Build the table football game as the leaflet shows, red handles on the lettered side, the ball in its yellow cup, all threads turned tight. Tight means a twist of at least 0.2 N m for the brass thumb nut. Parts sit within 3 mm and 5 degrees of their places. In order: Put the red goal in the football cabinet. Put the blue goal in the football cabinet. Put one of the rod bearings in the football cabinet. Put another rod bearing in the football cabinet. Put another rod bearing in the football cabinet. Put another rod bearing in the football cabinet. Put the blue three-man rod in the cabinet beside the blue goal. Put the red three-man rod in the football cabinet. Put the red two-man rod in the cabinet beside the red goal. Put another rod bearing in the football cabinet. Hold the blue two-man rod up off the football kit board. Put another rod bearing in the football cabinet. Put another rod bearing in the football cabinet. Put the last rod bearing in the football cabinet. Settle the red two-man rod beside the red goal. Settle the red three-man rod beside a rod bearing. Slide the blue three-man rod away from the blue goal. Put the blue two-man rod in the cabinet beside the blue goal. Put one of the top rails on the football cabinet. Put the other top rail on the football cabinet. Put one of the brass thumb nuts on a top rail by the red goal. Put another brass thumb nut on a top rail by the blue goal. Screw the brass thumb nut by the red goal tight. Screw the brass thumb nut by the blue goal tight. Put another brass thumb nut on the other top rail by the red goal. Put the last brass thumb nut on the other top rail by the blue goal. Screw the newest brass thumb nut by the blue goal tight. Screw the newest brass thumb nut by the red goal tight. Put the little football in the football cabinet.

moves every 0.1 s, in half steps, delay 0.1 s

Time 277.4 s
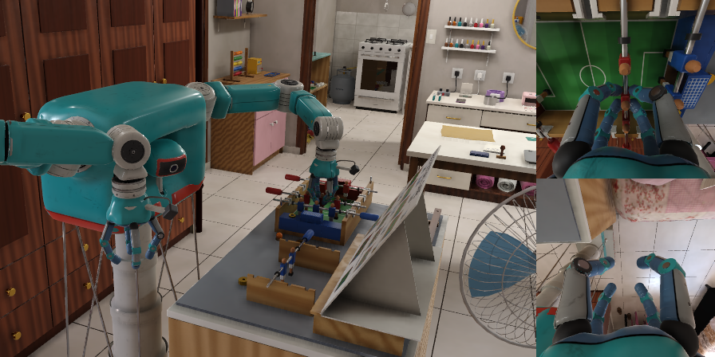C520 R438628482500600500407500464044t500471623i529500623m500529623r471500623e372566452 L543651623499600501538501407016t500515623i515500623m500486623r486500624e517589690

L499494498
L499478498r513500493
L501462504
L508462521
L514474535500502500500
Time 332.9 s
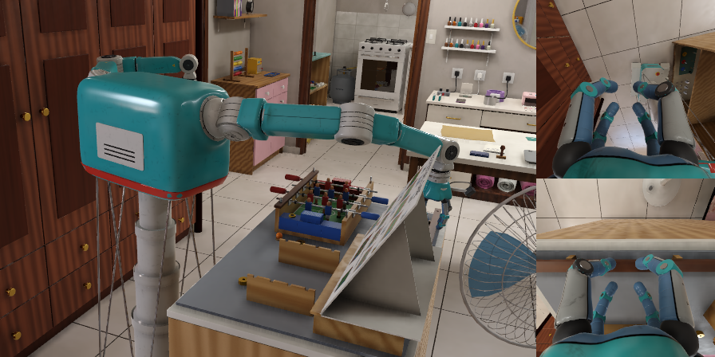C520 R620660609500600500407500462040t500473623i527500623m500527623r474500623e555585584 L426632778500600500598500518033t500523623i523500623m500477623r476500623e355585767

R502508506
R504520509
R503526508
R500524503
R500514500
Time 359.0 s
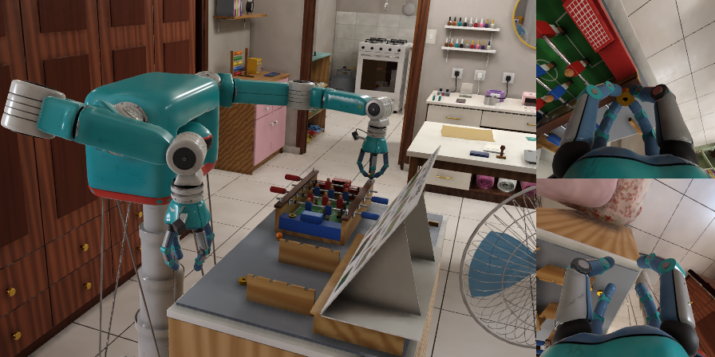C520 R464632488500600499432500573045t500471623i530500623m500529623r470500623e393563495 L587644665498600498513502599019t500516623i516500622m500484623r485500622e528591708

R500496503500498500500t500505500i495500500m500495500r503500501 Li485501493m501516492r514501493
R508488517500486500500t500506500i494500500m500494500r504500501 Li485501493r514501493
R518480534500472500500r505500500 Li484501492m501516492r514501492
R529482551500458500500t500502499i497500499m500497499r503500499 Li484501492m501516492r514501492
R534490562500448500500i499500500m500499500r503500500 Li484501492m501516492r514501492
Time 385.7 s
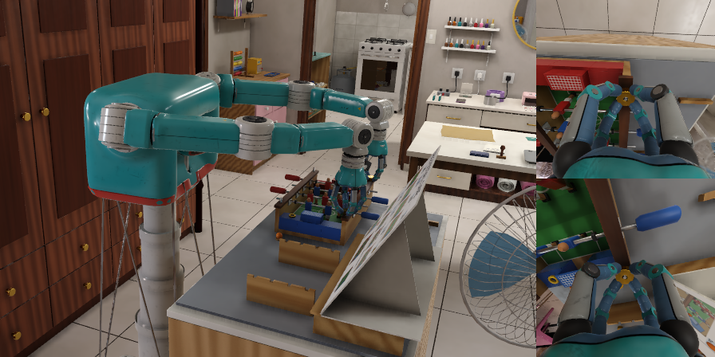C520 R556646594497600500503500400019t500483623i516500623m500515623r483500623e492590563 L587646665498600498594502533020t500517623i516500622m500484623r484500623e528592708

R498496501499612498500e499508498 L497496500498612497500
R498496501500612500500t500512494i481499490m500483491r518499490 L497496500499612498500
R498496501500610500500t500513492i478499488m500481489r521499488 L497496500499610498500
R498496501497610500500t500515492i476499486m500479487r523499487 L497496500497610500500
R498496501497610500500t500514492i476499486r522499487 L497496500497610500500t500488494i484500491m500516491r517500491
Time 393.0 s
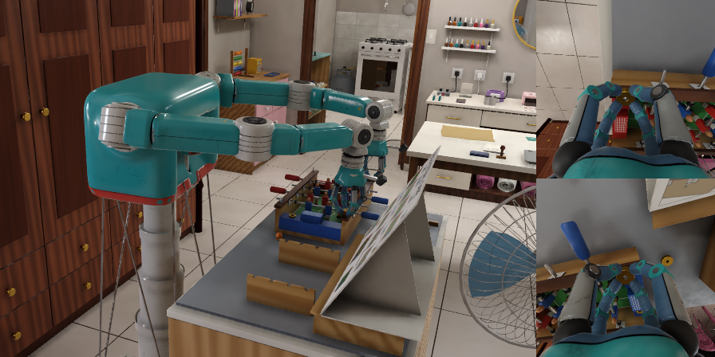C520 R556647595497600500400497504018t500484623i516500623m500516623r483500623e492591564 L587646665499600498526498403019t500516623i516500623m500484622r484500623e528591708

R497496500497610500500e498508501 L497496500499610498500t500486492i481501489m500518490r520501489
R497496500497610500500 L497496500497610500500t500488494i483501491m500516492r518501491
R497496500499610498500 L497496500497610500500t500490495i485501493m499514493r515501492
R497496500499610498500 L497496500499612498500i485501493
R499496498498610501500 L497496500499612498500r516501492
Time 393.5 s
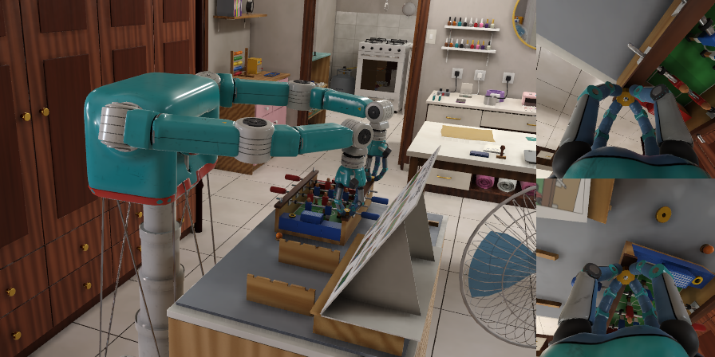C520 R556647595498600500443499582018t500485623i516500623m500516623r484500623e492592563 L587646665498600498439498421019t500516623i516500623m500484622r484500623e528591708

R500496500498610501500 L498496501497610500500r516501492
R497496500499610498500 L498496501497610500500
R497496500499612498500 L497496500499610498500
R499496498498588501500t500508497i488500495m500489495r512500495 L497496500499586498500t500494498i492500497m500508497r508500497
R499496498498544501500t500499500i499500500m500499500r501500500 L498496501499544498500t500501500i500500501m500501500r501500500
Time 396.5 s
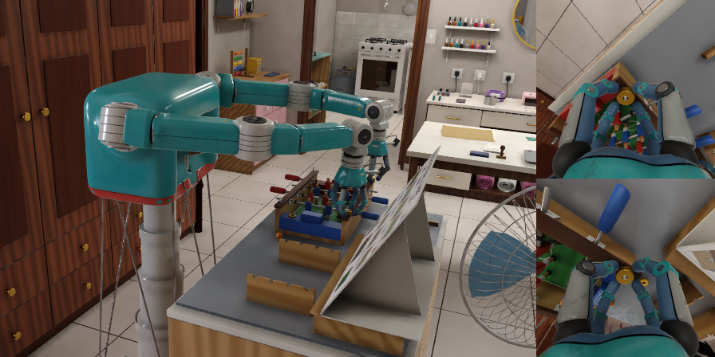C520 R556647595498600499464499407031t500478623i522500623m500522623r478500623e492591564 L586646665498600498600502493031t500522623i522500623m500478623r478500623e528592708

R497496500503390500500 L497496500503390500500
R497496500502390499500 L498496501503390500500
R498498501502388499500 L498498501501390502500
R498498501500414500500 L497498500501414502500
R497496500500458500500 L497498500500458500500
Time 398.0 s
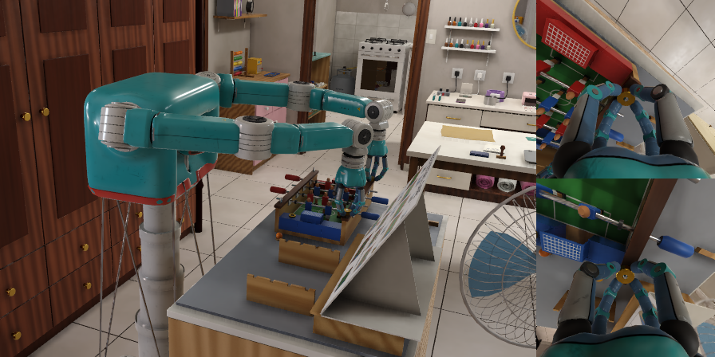C520 R556647595498600500568501426023t500481623i519500623m500517623r483500624e492590563 L586646665499600498550502587020t500516623i516500623m500483623r482500622e528592709

Rt500514494i480500491m500481491r517500490 Lr515500493
Rt500512494i483500491m500484491r516500491 Lt500489495
R497496500500524500500i484500492m500484492 L499496498500524500500
R497496500500568500500 L499496498499568498500
R498496501497598500500r515500492 L497496500499598498500
R498496501497608500500e501506504 L497496500499610498500t500487493i483501491m500517491r516501492
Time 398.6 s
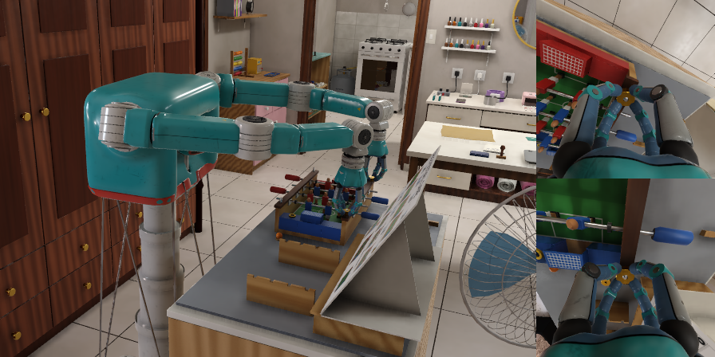C520 R556647595498600500540501409019t500483623i516500623m500515623r484500623e492590563 L587647665499600498575502566019t500516623i516500623m500484623r483500622e528592708

R498496501499610498500 L499496498497610500500t500488494i485501492m500515492r514501493
R497496500500610500500t500512494i482500491m500482490r518500491 L497496500497610500500t500487493i483501491m500517491r516501492
R498496501500610500500t500514493i480500489m499479488r520500489 L497496500497610500500t500485492i481501489m500519489r518501490
R498496501497612500500t500512494i482500491m499482490r518500491 L497496500499612498500t500484491i479501488m500521488r520501489
R498496501497610500500t500511494i483500491m499482490r517500491 L497496500498610497500t500486493i482501490m500518490r517501491
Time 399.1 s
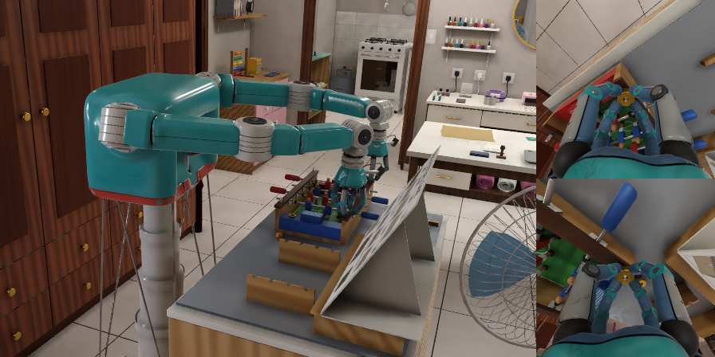C520 R556647595498600500444499417018t500484623i516500623m500515623r484500623e492591563 L587647665498600498596501471019t500516623i516500623m500484623r483500622e528592708

R500496500497610500500t500512494i481500490m499480489r519500490 L497496500496610498500t500488494i485501492m500516492r515501493
R500496500499610498500t500514492i479500488m499478487r521500488 L497496500497610500500t500486493i482501490m500518490r517501491
R499496498499610498500t500515492i478500487m499477486r522500487 L497496500499610498500t500485492i480501489m500520489r519501490
R499496498499610498500m499477486 L497496500499612498500t500484491i479501488m500521488r520501489
R499496498497610500500m499477486 L496496501499612498500i479501488r520501489
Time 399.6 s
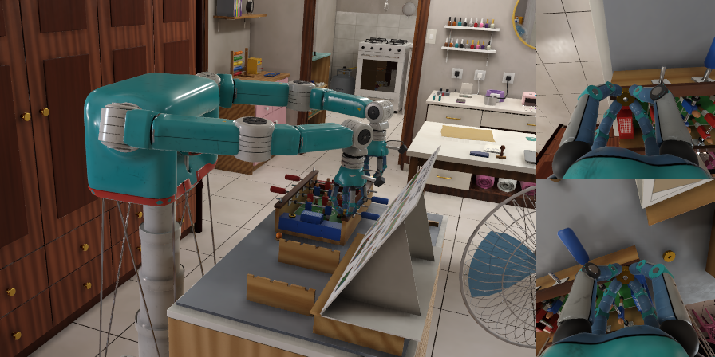C520 R556647595498600500400498505018t500484622i516500623m500516623r484500623e492591563 L587647665499600498525498403019t500516623i516500623m500484623r483500622e528592708

R499496498498612501500 L496496501497610500500t500486493i483501490m500518490r517501491
R499496498499612498500 L496496501497610500500t500488494i484501492m500516492r514501493
R499496498499610498500t500514492m499477486r521500488e503508500 L496496501499610498500t500486493i482501490m500518490r517501491
R499496498497610500500m499477486 L497496500499610498500t500485492i480501489m500520489r519501490
R499496498498610501500m499477486 L498496501499610498500t500484491i479501488m500521488r520501489
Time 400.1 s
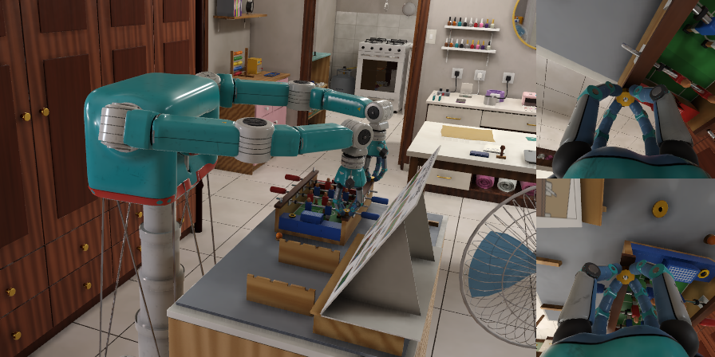C520 R556647595498600500452499588018t500484622i516500623m500515623r484500623e492592563 L587647665499600498430498429019t500516623i516500623m500484623r483500622e528592709

R499496498497610500500m498477486 L497496502499610498500i479501488r520501489
R499496498499612498500i477501487m498477486r520501488 L497496502499610498500i479502488r520502489
R499496498499610498500i477501487m498477486r520501488 L498496501499610498500i479502488r520502489
R499496498500586500500t500508496i488500494m499488494r511500495 L498496501500586500500t500492496i489501495m500511495r510501495
R499496498498544501500t500501500i499500500m500500501r500500501 L498496501500544500500t500499500i499500500m500501500r501500500
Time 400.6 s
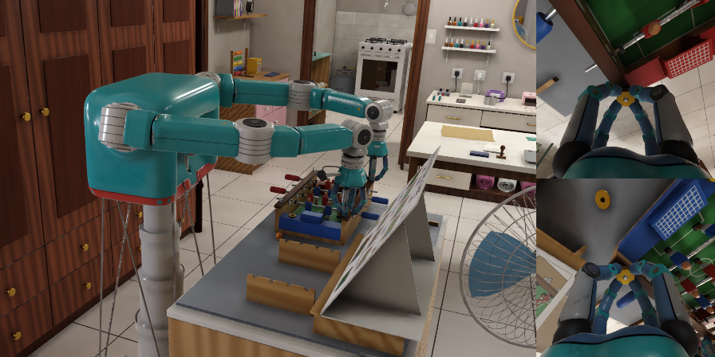C520 R556647595498600500548501588018t500484623i516500623m500515623r484500622e492592563 L587647665499600498402499521019t500516623i516500623m500484623r483500622e528591709

R499496498498514501500t500499500i501500500m500501500r499500500 Lt500502500i501500500m500499500r499500500
Rt500497500i502500500m500503500r497500500 L498496501500502500500t500503500i503500500m500497500r498500500
R497498500t500497499i503500499m500503499r497500499 Lt500503499i503500499m500497499r497500499
Lt500503500m500497500r497500500
Rt500499500r498500500 Lt500502500i502500500m500498500r498500500
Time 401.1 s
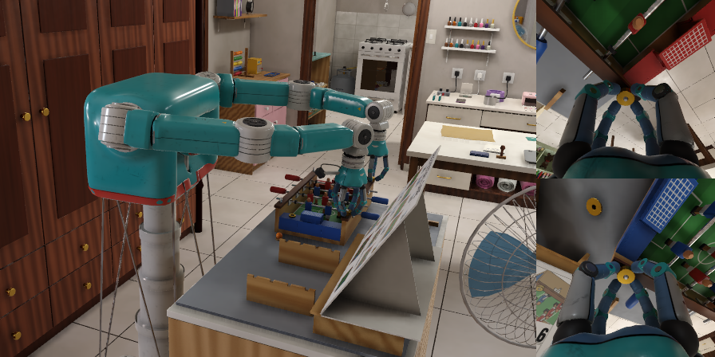C520 R556647595498600500558502581025t500480623i520500623m500519623r481500623e492592564 L587647665499600499405499532026t500519623i519500623m500481623r480500622e528591708

R497496500502476499500t500499500i502500500m500503500r498500500 L497496500500476500500t500502500i502500500m500498500
R497496500502432499500r498500500 L497496500500432500500
R497498500502400499500 L497496500501402502500i502500500m500499500r499500500
R497498502500390500500t500499500 L498498501501390502500
R498496501501390502500 L498498501503390500500
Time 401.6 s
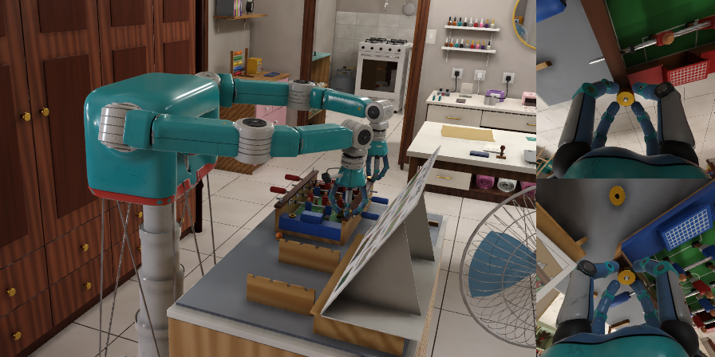C520 R556647594498600500509500600029t500479622i522500623m500522623r479500623e492592563 L586646665498600498402498480030t500522623i521500623m500479623r479500622e528591708

R498496501501390502500 L498498501503390500500r499500500
R498496501502390499500 L497496500501390502500
R498498501502390499500 L497496500500390500500
R497498500502390499500 L498496501503390500500
R497496502503390500500 L498498501503390500500
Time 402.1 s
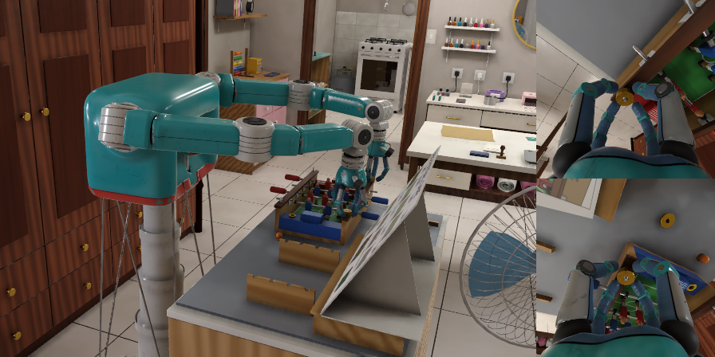C520 R556647595498600500420498560030t500478622i522500623m500522623r478500623e492592563 L586647665499600498466498406030t500522623i522500623m500479623r478500622e528591708

R497496500501390502500 L497498500501390502500
R498498501500390500500 L498496501501390502500
R498498501502390499500 L500496503501390502500
R498496501502390499500 L497496500503390500500
R499496498502390499500 L497498500503388500500
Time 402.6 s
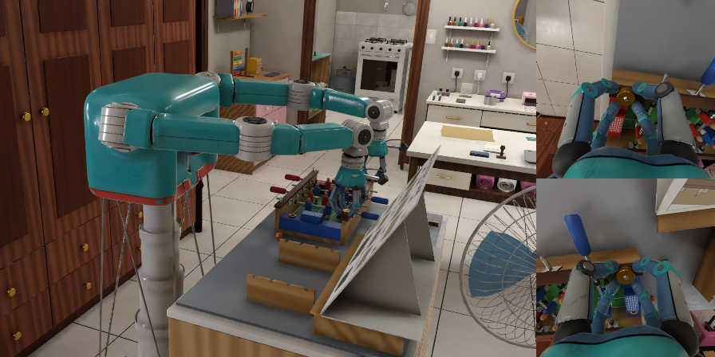C520 R556647595498600500407498463030t500478622i522500623m500522623r478500623e492591564 L587647665498600498563499422030t500522623i522500623m500479623r478500622e528591708

R498496501503390500500 L498496501503390500500
R498496501501390502500 L498496501501390502500e500508497
R498498501500390500500e496506501 L497496500501390502500
R497498500502390499500 L497498500501390502500
R498498497503390500500 L497498500503390500500
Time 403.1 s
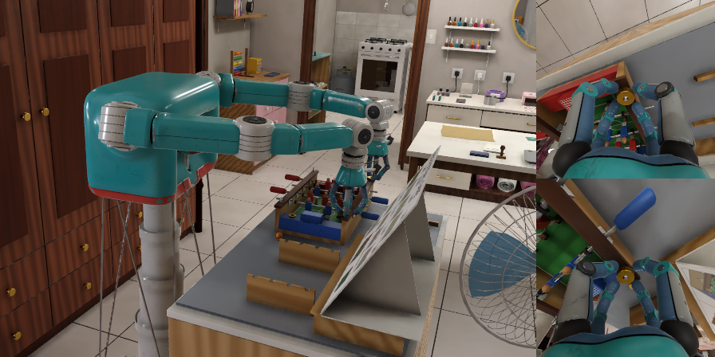C520 R556647595498600500493500400030t500478622i522500623m500522623r478500623e492592563 L586647665498600498597502523030t500522623i522500623m500479623r478500622e528593708

R499494498503390500500 L498496501503390500500
R497496502502390499500 L498496501501390502500
R497498502500414500500 L498496501501414502500
R499498498500458500500 L497498500501458502500
L497498500500488500500
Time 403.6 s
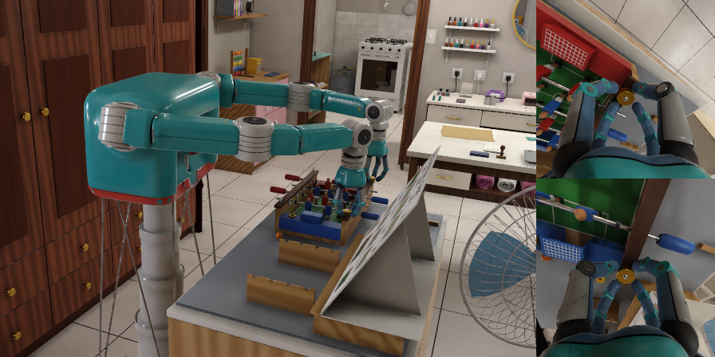C520 R556647595498600500566501425030t500478622i522500623m500522623r478500623e492591563 L587647665498600498552502585030t500522623i522500623m500479623r478500622e528593708

R498496501
R497498502500500500500t500503500i496500500m500496500r504500500 Lt500496500i496500500m500504500r503500500
L498496501
Rt500503500i496500500m500496500 Lt500496500i496500500
Rt500503500i495500500m500496500r504500500 Lt500496500i496500500m500504500r504500500
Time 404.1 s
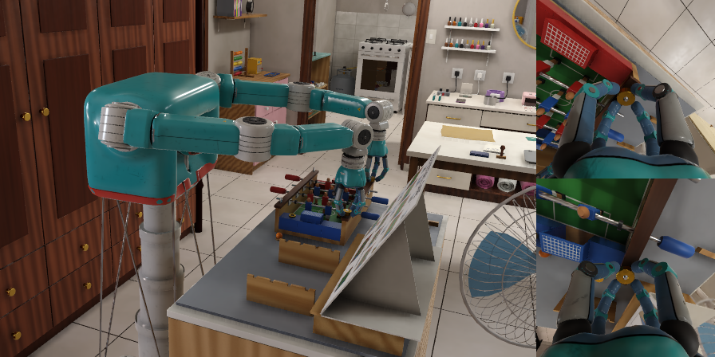C520 R556647595498600500567501426024t500481622i519500623m500519623r482500623e492591563 L587647665498600498551503586024t500518623i519500623m500482623r480500622e528593708

Rt500503500m500496500r504500500 Lt500495500i496500500m500504500
Rt500499500i501500500m500495500r504500500 Lt500501500i495500500m500504500r504500501
Rt500504498i492500496m500492496r508500496 Lt500495498i493500497m500507497r506500498
Rt500515492i477500486m500478487r522500487 Lt500484491i479500487m500521487r521500488
Rt500519489i472500482m500474482r526500482 Lt500475484i468500476m500532476r532500477
Rt500518490i473500483m500475484r525500484 Lt500474481i466500472m500534472r534500473
R498494501500524500500i474500484 L497496500500524500500t500474482i466500473m500533474r533500474
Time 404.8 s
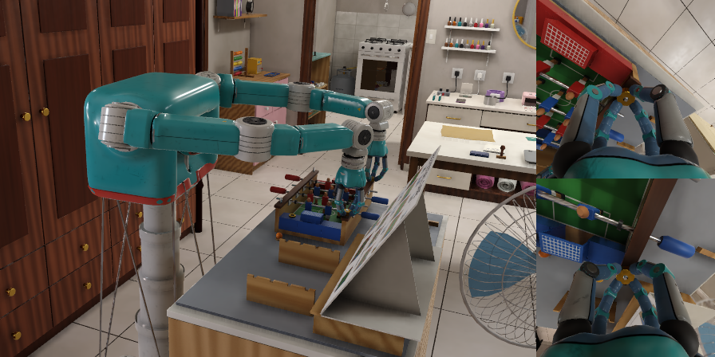C520 R556647595498600500567501426019t500483622i516500622m500515622r485500622e492591563 L587647665498600498551503586018t500516623i516500622m500485622r483500622e528593708

R498494501500568500500 L497496500499568498500t500475483i467500474
R498494501499598498500 L497494500499600498500
R498494501497608500500t500518490i473500483m500474483r526500483 L497494500499608498500r532500475
R498494501497610500500t500520487i470500479m500471479r529500479 L497494500497610500500
R498494501499612498500t500522486i467500476m500468476r532500476 L497494500496612498500
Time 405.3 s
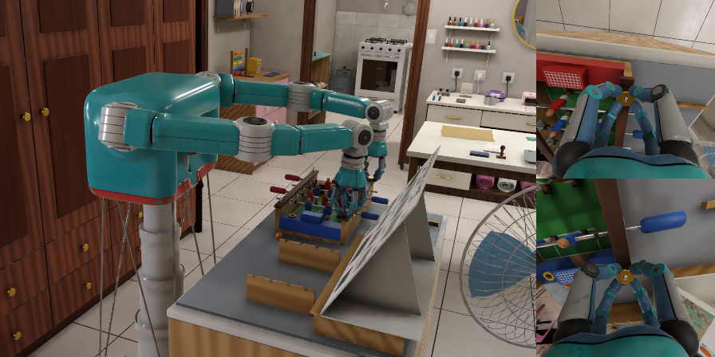C520 R556647595497600500511500401018t500483622i516500622m500515622r485500622e492591564 L587647665499600499592502540017t500515622i515500622m500485622r484500622e528592708

R500494500499612498500t500523485i466500474m500467474r533500474 L497494500498612497500
R500494500499610498500 L497494500499610498500
R500494500497610500500 L497494500497610500500
R499494498497612500500 L497494500497612500500
R499494498499612498500 L497494500499612498500
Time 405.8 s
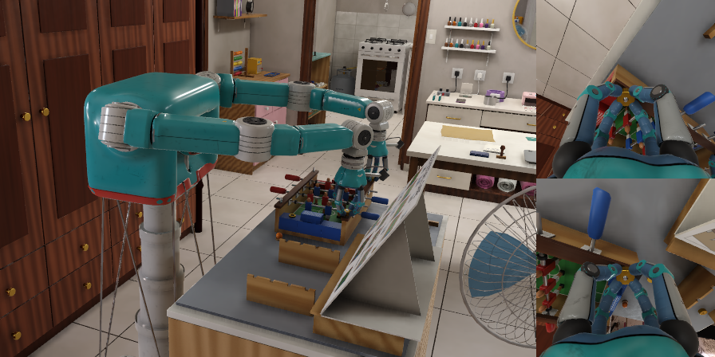C520 R556647595497600500421498439018t500484621i515500622m500515622r485500622e492591564 L587647665498600498582500443017t500515622i516500622m500485622r484500622e528592708

R499494498499610498500 L497494500499610498500
R499494498497610500500 L497494500497610500500
R499494498497610500500 L497494500497610500500
R499494498497610500500 L496494501496610498500
R499494498497610500500e498508504 L496494501496610498500
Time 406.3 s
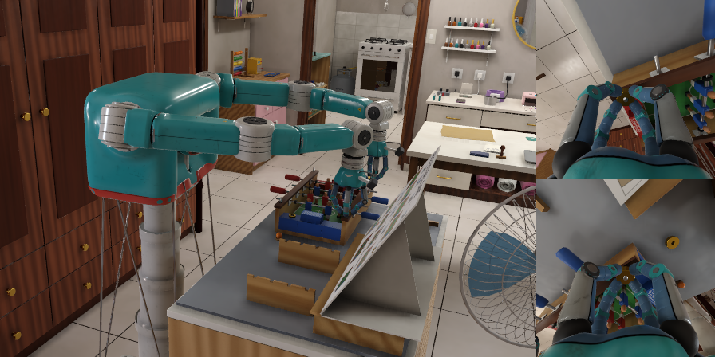C520 R556647595498600500411498545017t500484621i516500622m500515622r485500622e492591563 L587647665499600499483498401017t500515622i515500622m500485622r484500622e528592708

R499494498497612500500 L497494500497610500500
R499494498499612498500 L497494500499610498500
R499494498499612498500 L497494500499612498500
R499494498497610500500 L496494501499612498500
R499494498498612501500 L497494500497612500500
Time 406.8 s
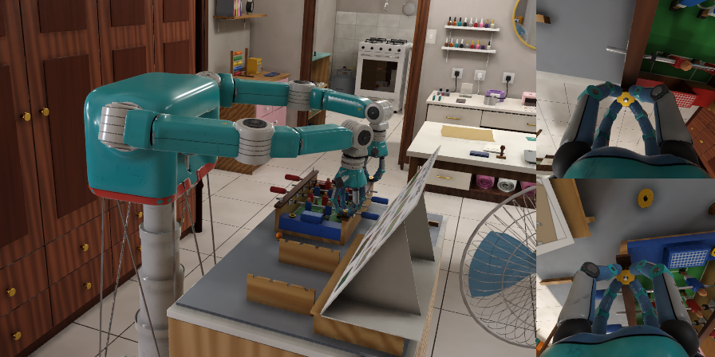C520 R556647595498600500482500598017t500484621i516500622m500515622r485500622e492593563 L587647665499600498411498454018t500515622i515500622m500485622r484500622e528592708

R499494498500612500500 L498494501497612500500
R496494495497588500500m500470477 L497494502499588498500
R496494495497546500500 L497494502502546499500
R496494495500516500500 Li471500478r534500475
Rt500525483i465499473r531499476
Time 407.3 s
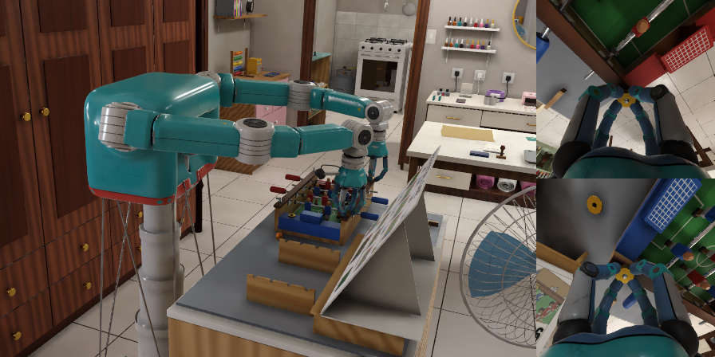C520 R557647595498600499556502583017t500482622i517500623m500513621r486500622e492592564 L586647664499600498405499531018t500515622i513500621m500484622r482500622e528591708

Ri464499473m501470477r530499477
R496496501t500513493i479499489m500483490r516499490
Rt500499500i499500500m500499500r500500501
Rt500498500i501500500m500501500r498500500
Rt500497500i502500500m500502500r497500500 Lm499534473r534500474
Rt500498500
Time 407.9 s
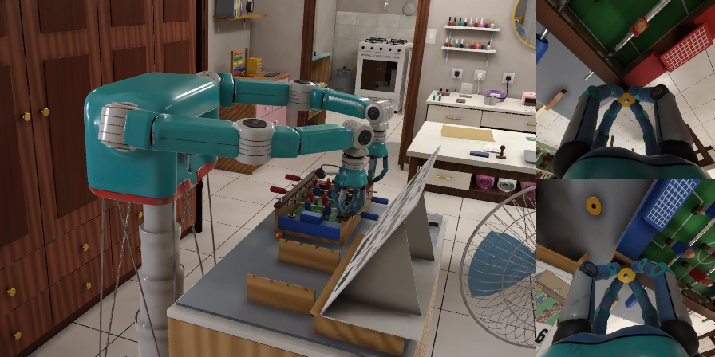C520 R557647595498600500558501581021t500481622i520500624m500516622r485500622e492592564 L586647664498600498405499531018t500515622i513500621m500484622r483500622e528591708

L499496508500502500500
R497496500500480500500
R498496501500442500500t500501500m500500499
R497496502500416500500 Lm499534473
R497496502502408499500m500499499 Lm499534473
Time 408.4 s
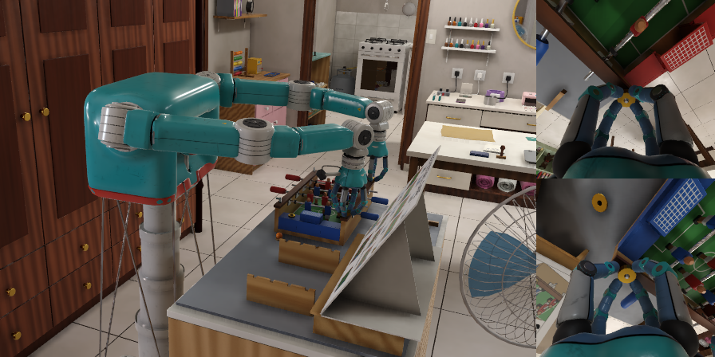C520 R556647595497600500534501594024t500480622i521500624m500518622r484500621e492592564 L586647664498600498405499531018t500515622i513500621m500484622r483500622e528591708

R497496500502426499500 Li471500478m498534473
R497498500500464500500 Lm498534473
Li471500479m498534473
R497496502m500498500 Lm498534473
Rt500502501i494500499m500503501r501500501 Lm498534473
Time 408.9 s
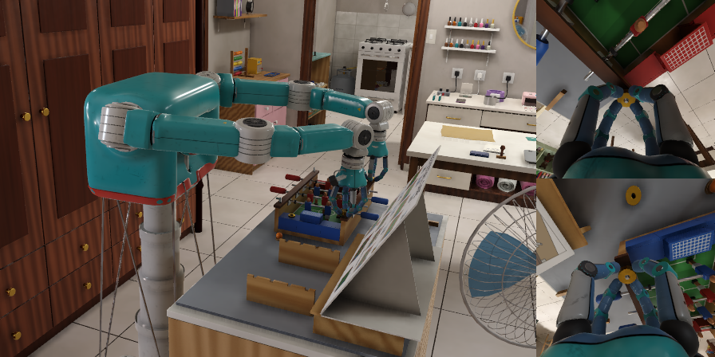C520 R556647595498600500493500600024t500481622i521500624m500519622r484500621e492592564 L586647664498600498405499532018t500515622i514500621m500484622r483500622e528591708

Ri494500500r501500502 Lm498534473
Rt500503501i494500500r502500502 Lm498534473r534500474
Rt500504501i500500499r504500501 Lm498534473
Rt500505500r501500500 Lt499476483m498534473
Rt500505497i488500495m500493497r509500495 Lt499476483m497534473
Rt500513492i475500488m500481491r520500488 Lt499475483m497534473
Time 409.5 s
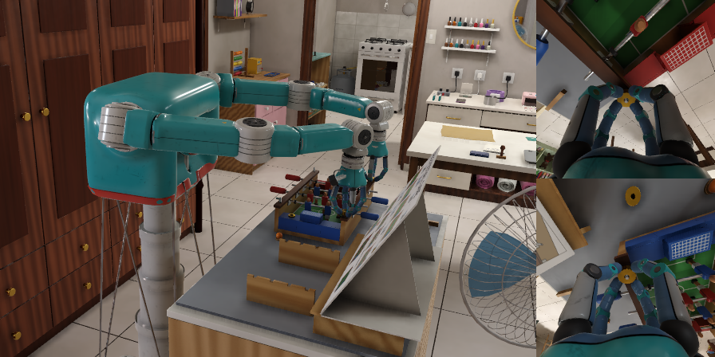C520 R556647594498600500493500600024t500484624i520500624m500521623r484500624e492592564 L586647664498600498405499532018t500515622i514500621m500484622r483500622e528591708

Rt500518488i468500481m500473485r528500481 Lt499475483m497534473
R498496501500516500500m500476487r527500482 Lt499475483m497534473
R498496501499550498500m500478487 Lt499475483m497534473
R497496502499574498500r525500483 Lt499475483m497534473
R497496502500582500500t500519488i466500477m500475485r528500480 Lt499475483m497534473
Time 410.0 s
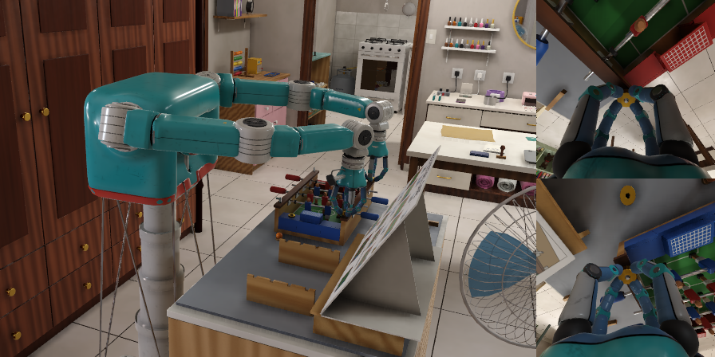C520 R557647594498600500509500600017t500486622i518500623m500517621r487500622e492592563 L586647664498600498405499532018t500515622i514500621m500484622r483500622e528591708

R496496505500564500500t500521486i462500472m500472481r530500476 Lt499475483m497534473r535500473
R499496506500534500500t500521485i461500469m500466475r533500472 L499496506t499476483m497534473
Rt500519486i463500471m501464474r534500472 Lt499476483m497534473r534500474
Rm501465475 Lt499476483i472500480m497534473
Rt500518487 Lt499476483m497534472
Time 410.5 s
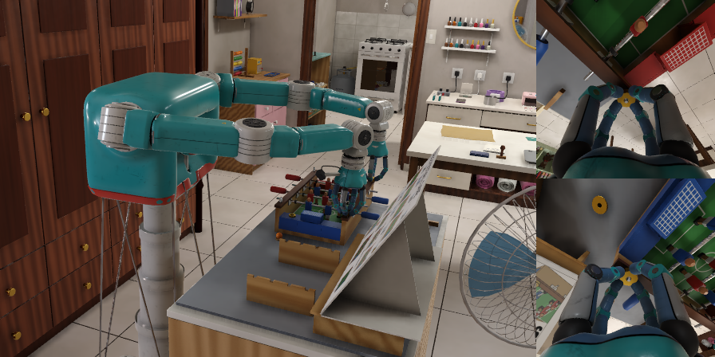C520 R556647594497600500550501586017t500489620i516500623m500520622r487500622e492592563 L587647665498600498405499531018t500515622i514500621m500484622r483500622e528591708

Rt500510494i479500488m500480490r520500488 Lt500487493i484500492m498520489r520500490
Rt500500501i499500500m500499500r501500500 Lt500500501i499500500m500501500r501500500
Rt500498500i501500500m500501500r499500500 Lt500502500i501500500m500499500r499500500
Rt500497500i502500500m500502500r498500500 Lt500502500i502500500m500498500r498500500
Rt500497499i502500499m500503499r497500499 Lt500502499i502500499m500498499r498500499
Ri502500499m500503500 Lt500502499
